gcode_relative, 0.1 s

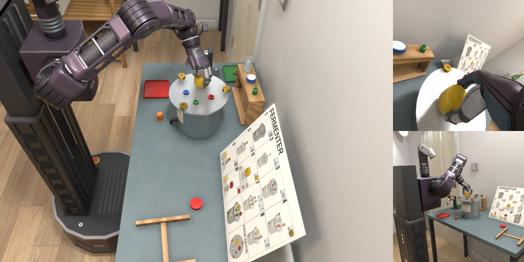R 494 42 961, 0 0 -100, 50 -87 0, 50, tips 12 6 105, 20 69 105, 5 69 106, -8 35 47, -18 35 43. Base. Camera 453 -858 1722, 2 65 -76, 100 -2 1

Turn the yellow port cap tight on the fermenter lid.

G91 G1 X0.0 Y0.0 Z-0.4 A0.1 B0.2 C1.1 S52.8
M100 (thumb) -0.5 -3.3 0.1
M100 (index) -0.1 3.2 0.1
M100 (middle) 0.0 2.6 0.1
